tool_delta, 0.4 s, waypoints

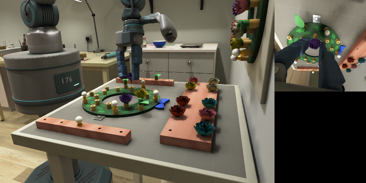R -18 161 657, -3 97 -26, 85 -11 -51, 33. Camera 1024, -2 31 95, 100 5 0

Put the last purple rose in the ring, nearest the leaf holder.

R501499504500500500497
